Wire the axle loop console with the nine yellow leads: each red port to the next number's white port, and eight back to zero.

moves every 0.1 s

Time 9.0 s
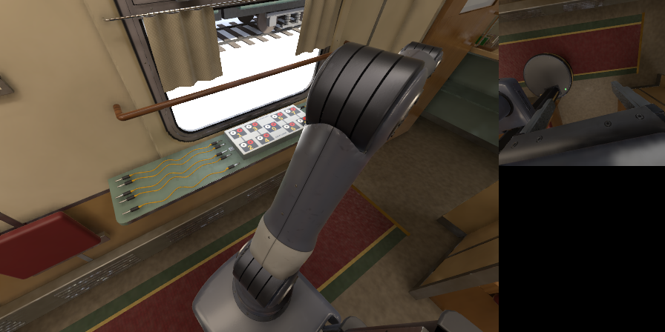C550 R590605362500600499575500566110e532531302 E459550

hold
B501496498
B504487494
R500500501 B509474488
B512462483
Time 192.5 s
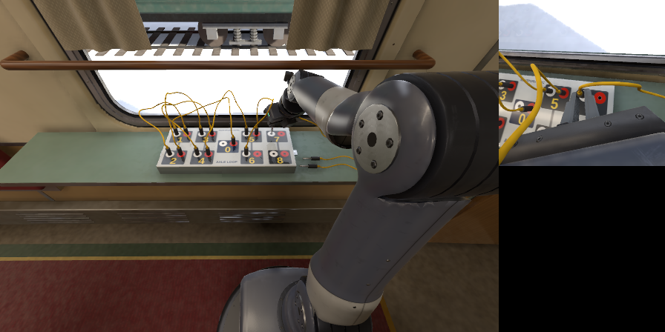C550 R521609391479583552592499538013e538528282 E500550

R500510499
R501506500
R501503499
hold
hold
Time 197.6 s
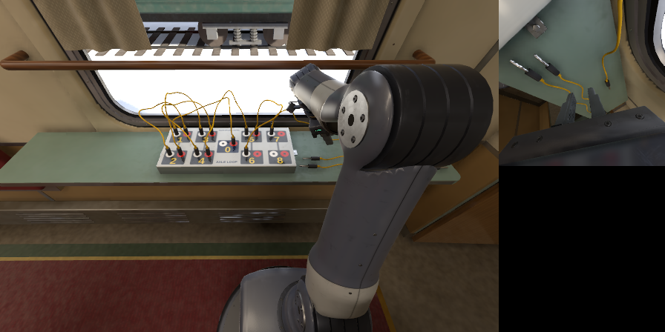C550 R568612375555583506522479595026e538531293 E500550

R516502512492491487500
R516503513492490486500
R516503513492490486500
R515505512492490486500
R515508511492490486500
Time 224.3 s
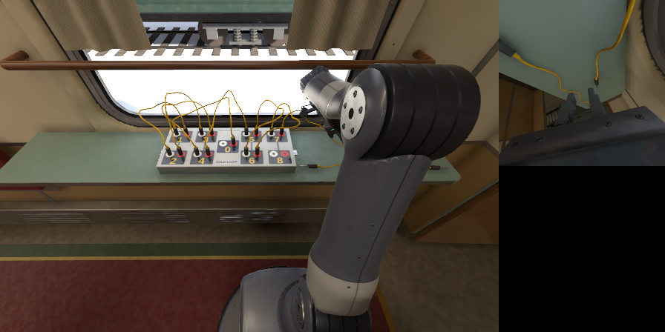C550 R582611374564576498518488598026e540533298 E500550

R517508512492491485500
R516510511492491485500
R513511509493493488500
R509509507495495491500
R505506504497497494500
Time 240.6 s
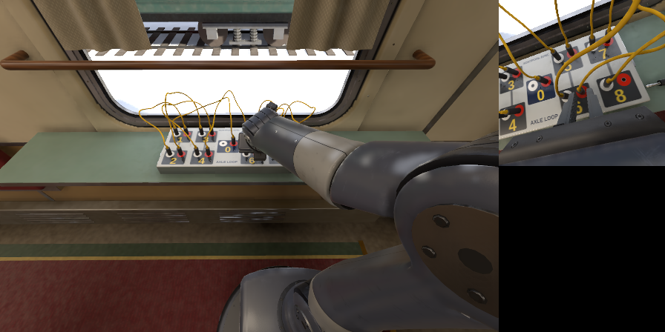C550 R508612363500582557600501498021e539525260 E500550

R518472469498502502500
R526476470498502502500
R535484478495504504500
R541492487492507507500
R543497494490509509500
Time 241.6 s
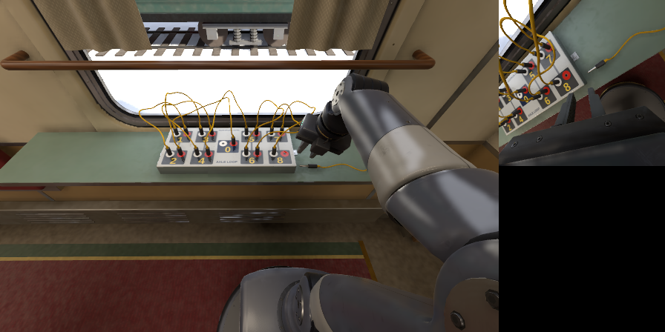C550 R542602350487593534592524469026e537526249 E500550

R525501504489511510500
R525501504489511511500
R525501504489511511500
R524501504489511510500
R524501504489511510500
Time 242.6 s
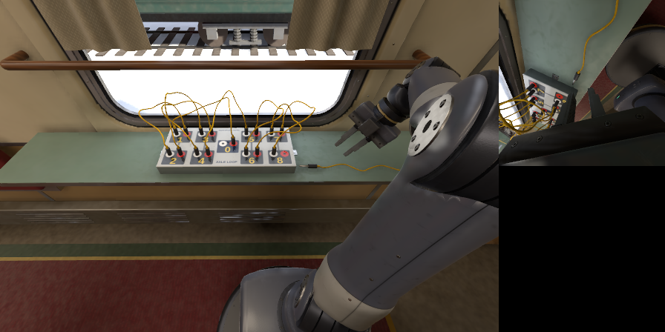C550 R568603354456590506556533424026e551528281 E500550

R509507504489510510500
R503509504488511511500
R499510504488511511500
R498510504489511511500
R497510504490511510500
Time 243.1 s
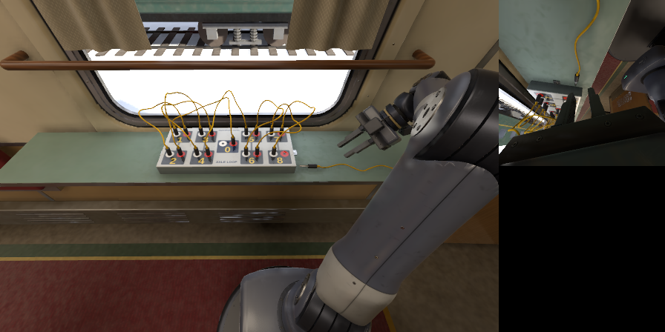C550 R570607356441580499536525410026e560533292 E500550

R498511504489511511500
R498511504489510511500
R498511504489510511500
R497513504490511510500
R498515504490510510500
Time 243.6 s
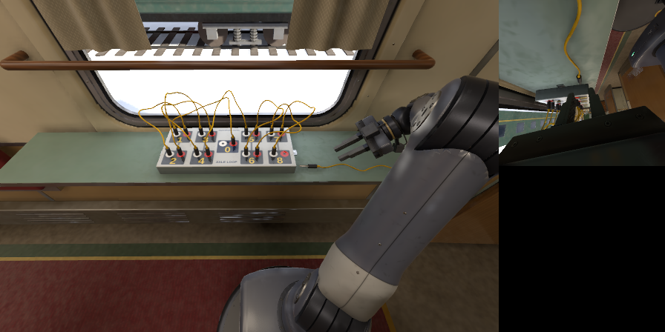C550 R569615359424565497511509401026e568539299 E500550

R499513503492508508500
R499510502494506506500
R499505500
hold
R500499499500500500500
hold
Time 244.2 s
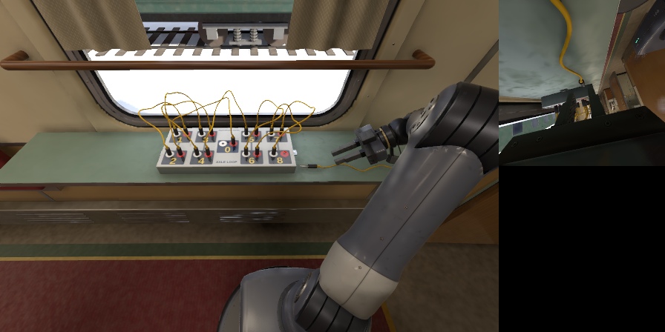C550 R568619360418557499502500400026e571542303 E500550

R498500500
R492502500500501500500
R484505499
R474509499500502500500
R469512499500503500500
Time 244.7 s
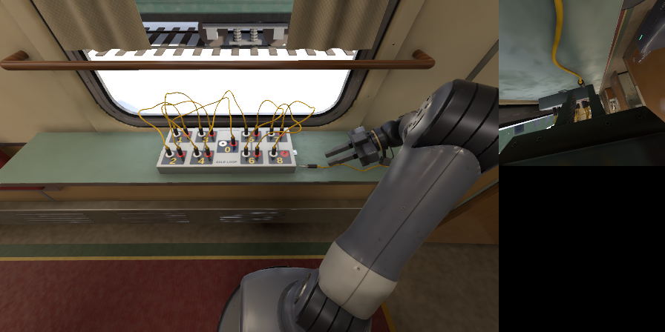C550 R562621360418557500500500400026e568541302 E500550

R474515499
R482516499
R491513499
R497507499
R499503500
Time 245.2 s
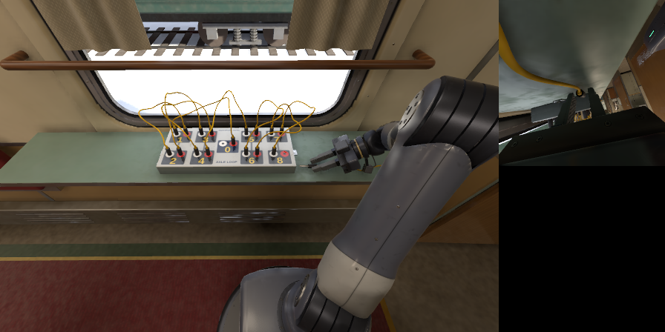C550 R553628359418557501498500400026e566541304 E500550

hold
hold
R500501500500501499474
hold
R500501500500500500500
hold
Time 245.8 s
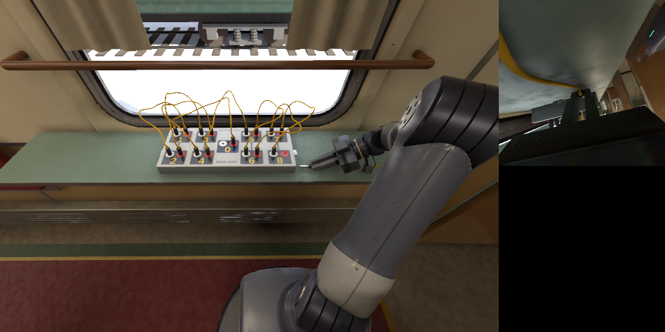C550 R553628359418557501498499400013e566541304 E500550

hold
hold
R499497500502499499500
R499491501503497497500
R500484501505495495500
R500479502508492492500
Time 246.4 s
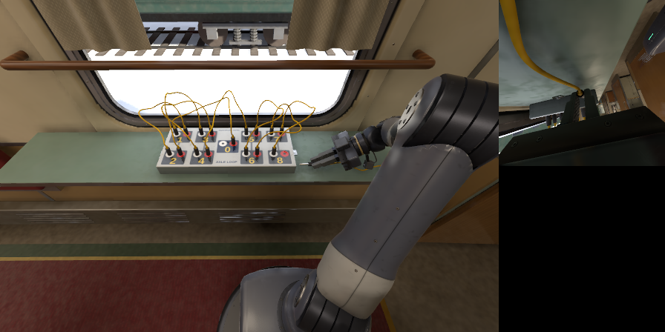C550 R553625360420561501502504400013e564539302 E500550

R498479503510490490500
R497484503511489489500
R497488503511489489500
R496489503511489489500
R496489503511489489500
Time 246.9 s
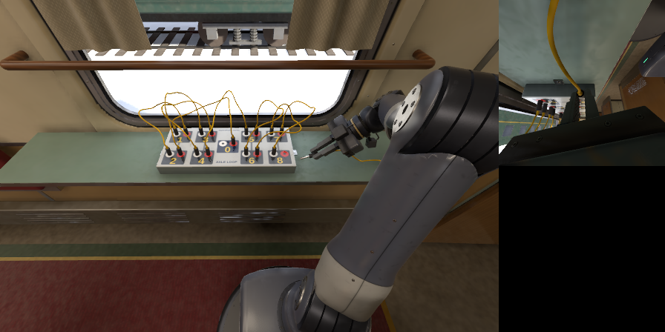C550 R552617362434575500524521405013e556534295 E500550

R496489502511489489500
R496489502511489489500
R495489502511489489500
R495489502510489489500
R495489501510489489500
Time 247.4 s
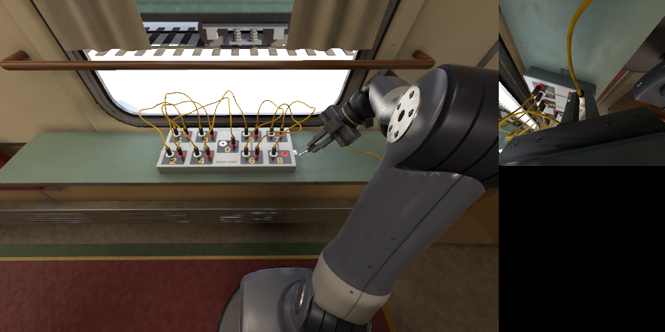C550 R549611363451587504548531418013e549530287 E500550

R494491501511489489500
R492493502511489489500
R491495502511489489500
R491496502511489489500
R491496502511489489500
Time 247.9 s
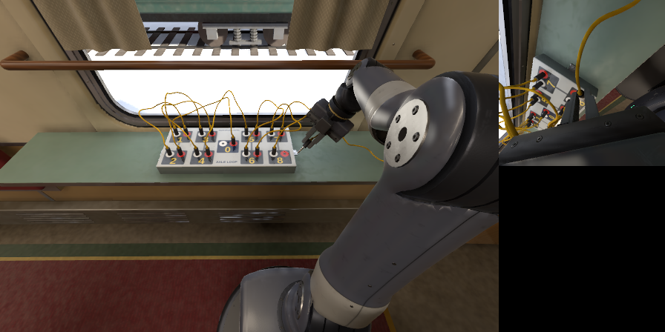C550 R545608365468594514571533438013e543527278 E500550

R491496502511489489500
R490497502511489490500
R490498502511489490500
R491498501511489489500
R490498500510489489500
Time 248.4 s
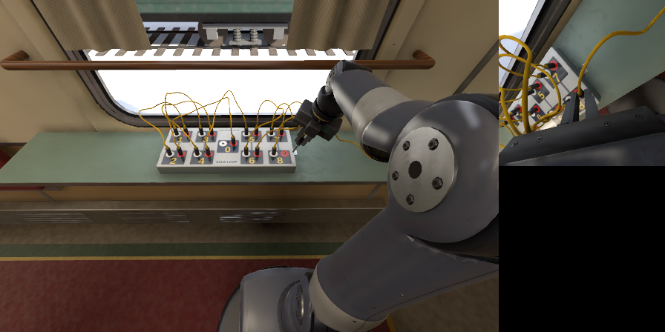C550 R540606366483594528588528461013e540526269 E500550

R490498500511489489500
R490498501511490489500
R490499500511489489500
R491499500511489489500
R491499500511489489500
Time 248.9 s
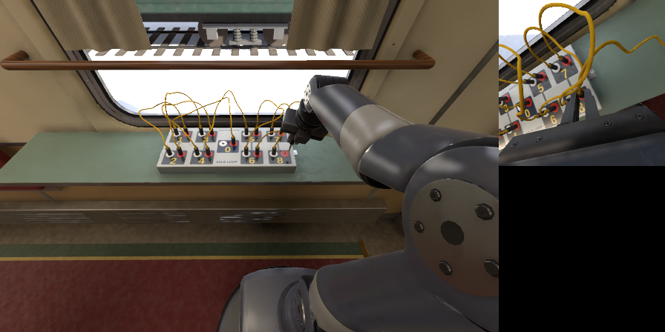C550 R534605366495589545598513484013e539525260 E500550

R490500499510489490500
R492500499509491491500
R495500499507494493500
R497499500504496496500
hold
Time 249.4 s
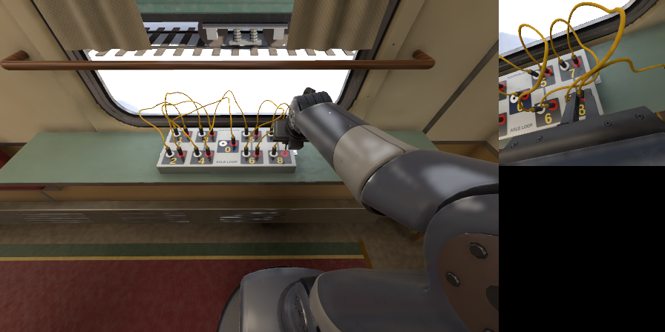C550 R530605366500582557600500500013e540526255 E500550

R500500500
R500500500500500500500
hold
hold
R501503499
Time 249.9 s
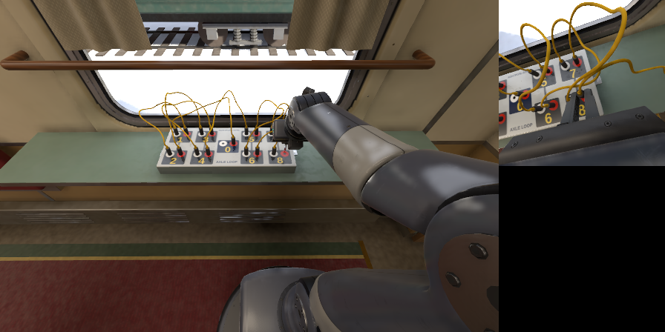C550 R530605366500582557600499501013e540526255 E500550

R501507499
R501510500499500500500
R501512500
R501510500
R501507500
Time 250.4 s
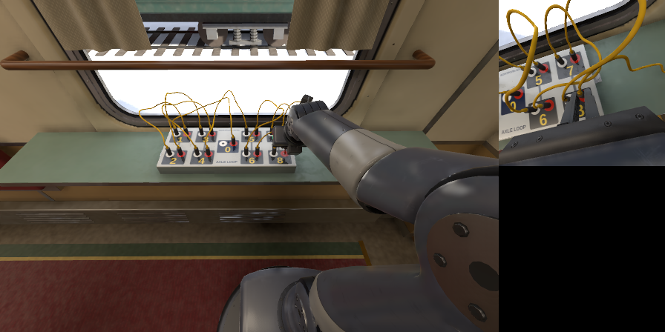C550 R530611366500583556600499501013e540525257 E500550

R500504500
hold
hold
R501503499
R501507499
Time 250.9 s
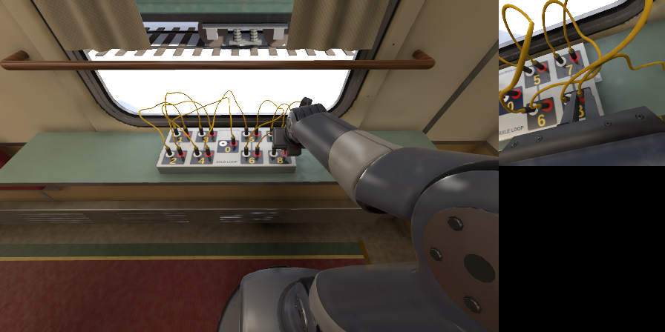C550 R530612366500582557600499501013e539525258 E500550

R500511499
R500516499
R500518500
R501521499
R501520500
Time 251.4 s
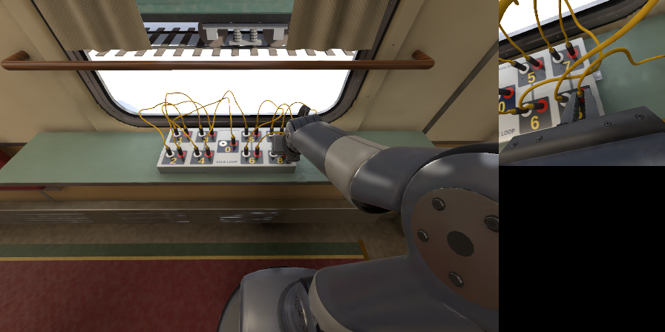C550 R530617367500581558600500501013e539525261 E500550

R501517499
R501518499
R501516499
R501506499
R501497499
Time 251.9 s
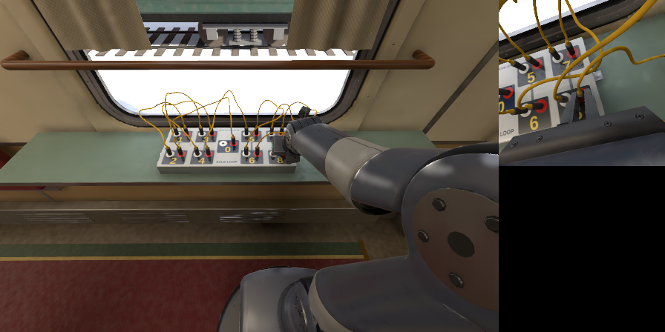C550 R530618366500582558600500501013e539525261 E500550

R501495499
hold
hold
R500495499500500500510
R500495499500500500508
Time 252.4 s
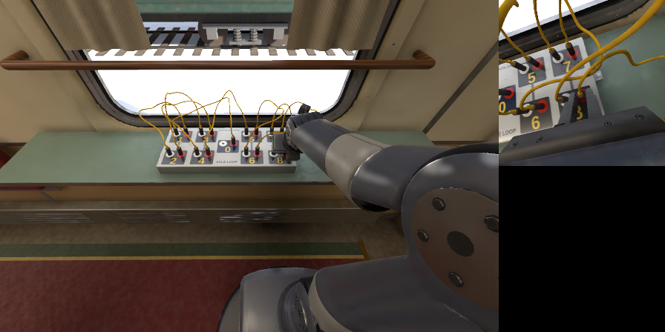C550 R530617366500583556600500501023e539525261 E500550

hold
R501501500
R501500500
R501497497499499499500
R500492492498498498500
R500483486496496496500
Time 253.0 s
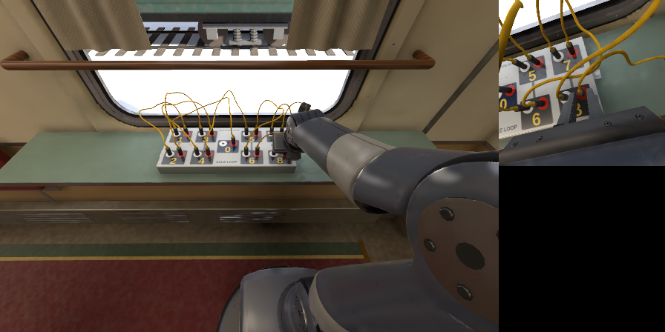C550 R530616365500583555600498502021e539525259 E500550

R501475482494494494505
R504474482491492492500
R507479486489490490500
R512486493488489489500
R518493500488489489500
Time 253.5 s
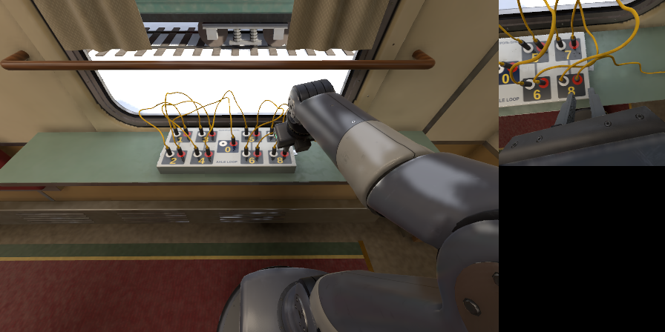C550 R532604357506590543598486517026e540526253 E500550

R522497503488490490500
R522498503489490490500
R522498503489489489500
R522498504488489489500
R522498504488490489500
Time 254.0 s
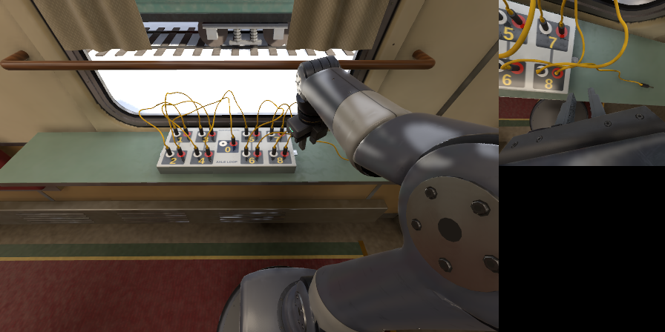C550 R545602359519596523586473543026e539525263 E500550

R523498504489490489500
R522498503489489489500
R522498503489489489500
R522498503489490489500
R522498503489489489500
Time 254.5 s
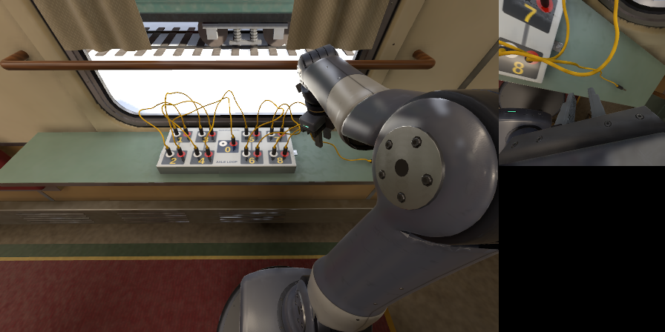C550 R555601360533594509571469563026e539526274 E500550

R522500504488489489500
R522502503489490489500
R523506503489490489500
R523509503489489489500
R522510504489489489500
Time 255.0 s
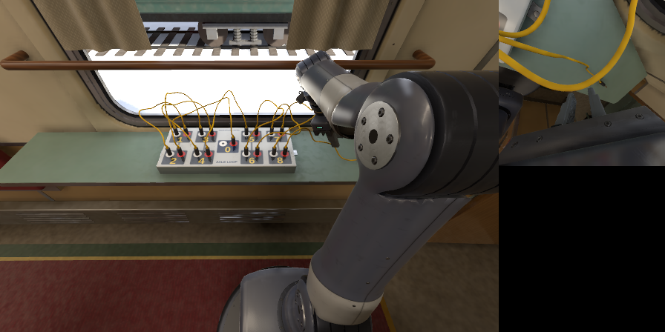C550 R569603362553585497548473583026e539528283 E500550

R522510503489489489500
R523511503488489489500
R523511503489490489500
R523512503489490489500
R522512503489489489500
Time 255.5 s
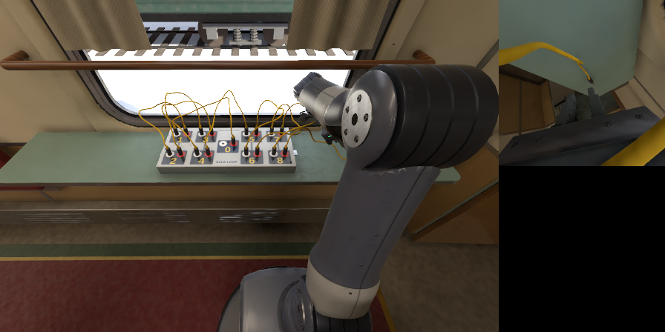C550 R581609364570571492526485595026e539531293 E500550

R520514503489489490500
R519516502489490490500
R515514502492492492500
R510510501494494494500
R505505500
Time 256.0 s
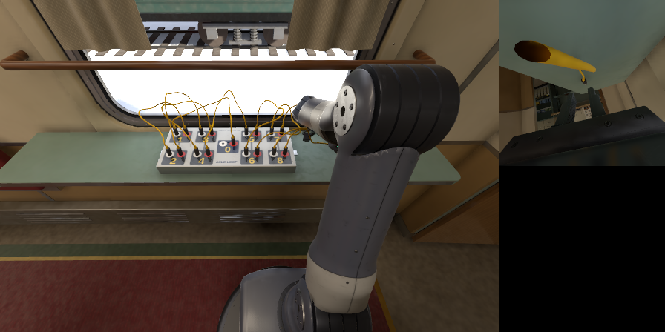C550 R589617366582558493509500600026e540534300 E500550

hold
hold
hold
hold
R507501499
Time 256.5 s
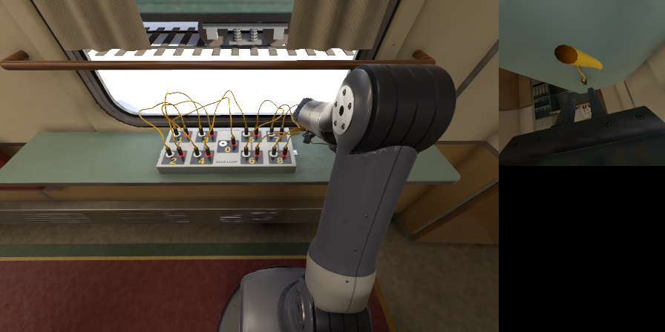C550 R590617366582557493508500600026e540535301 E500550

R515504499
R524508499500501500500
R529511500
R531512500500501500500
R529512499
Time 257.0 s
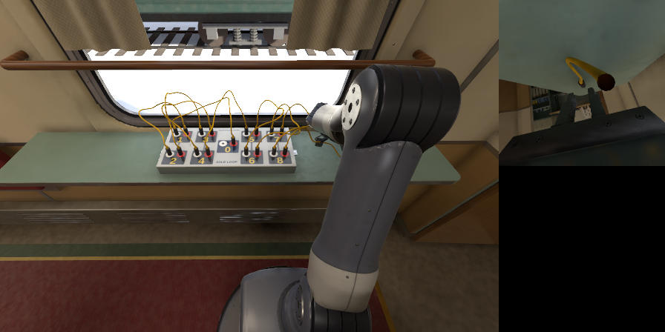C550 R602622366582557492510500600026e545536304 E500550

R521513499
R513514499
R506510499
R502506499
R500503499
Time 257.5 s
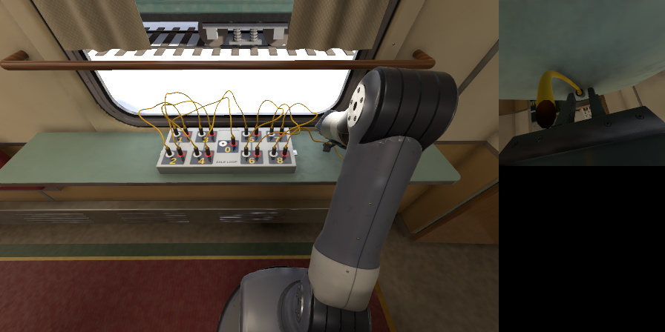C550 R609628366582557492510500600026e548539308 E500550

hold
hold
R500500500500500500474
hold
hold
hold
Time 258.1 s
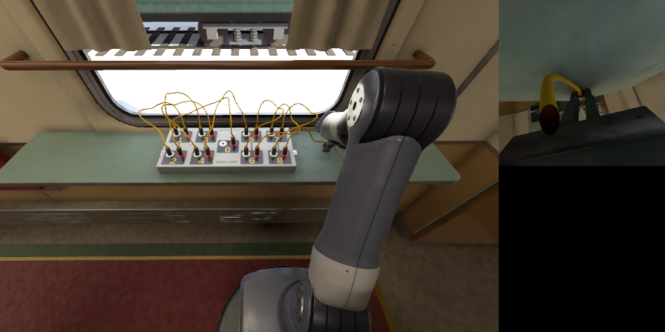C550 R609628366582557492510500600013e548539308 E500550

hold
R500496499501501502500
R500489499503503503500
R498482500506506506500
R495479501509508509500
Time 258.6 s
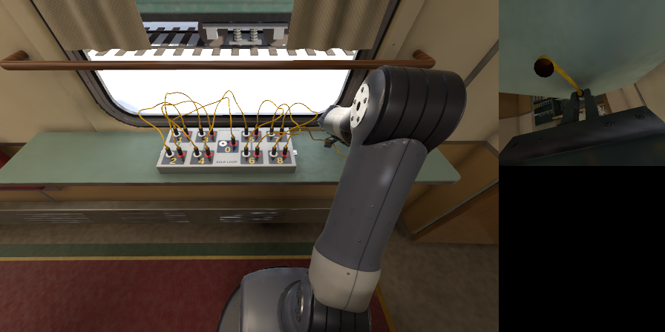C550 R609624366579561491514496599013e548537305 E500550

R491481501511510510500
R487485500512511511500
R484488499512511511500
R484490499512510511500
R484490499512510511500
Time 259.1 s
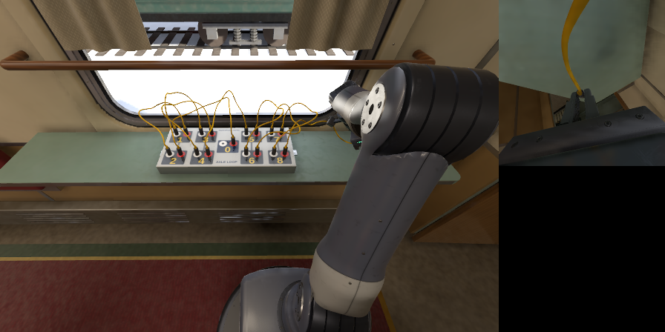C550 R602617366565576492533481592013e547533296 E500550

R485490498512511511500
R485490497512511512500
R486489497512511512500
R486489497512511511500
R485490497512510511500
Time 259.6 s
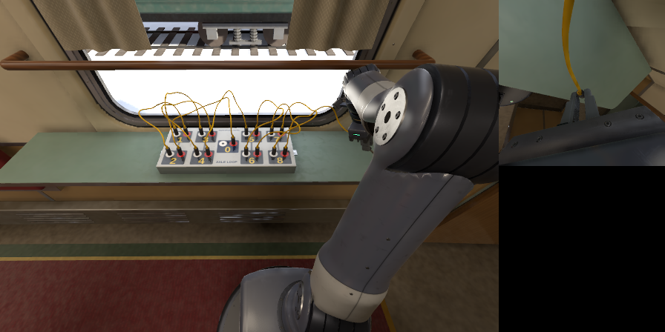C550 R593611365545589501558470576013e546530288 E500550

R486491496511510512500
R486490496512511512500
R486491496512511511500
R486491495512510511500
R484491494511510511500
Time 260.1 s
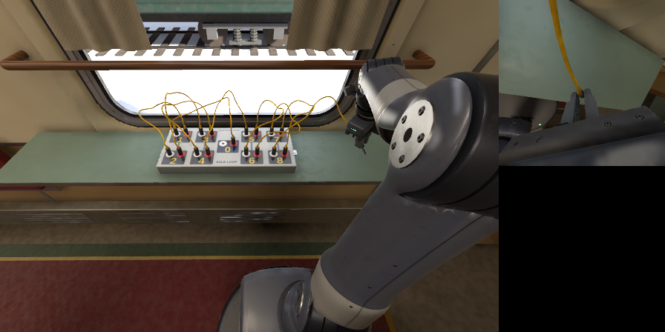C550 R586606363527595515577470556013e544527277 E500550

R478492493511511512500
R468493492512511512500
R458494490512510511500
R451496488512510511500
R450497487512510512500
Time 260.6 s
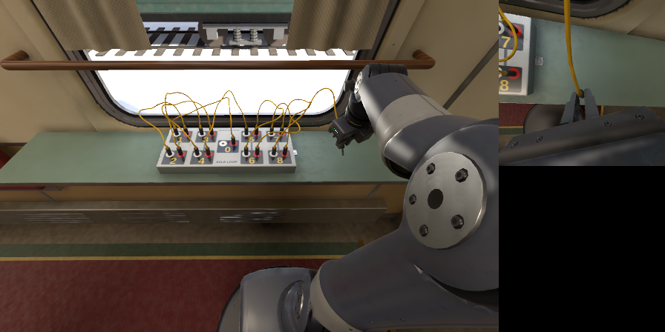C550 R567603358511594532592478533013e539525260 E500550

R449496487511510512500
R448496487511510511500
R448497488510509510500
R447497489509508509500
R446497492508507508500
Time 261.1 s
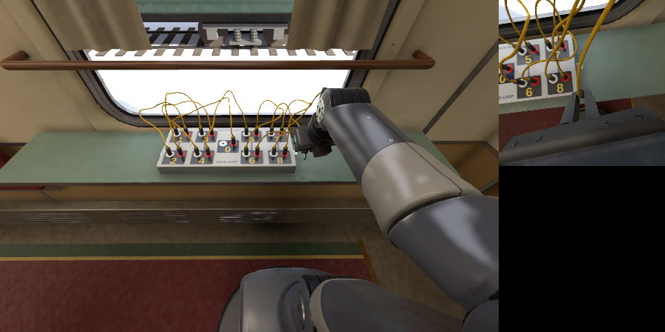C550 R538601352502587550599491512013e540528241 E500550

R446498496506505506500
R445500499504503504500
R445502502502501503500
R445503503501500502500
R446503504501501501500
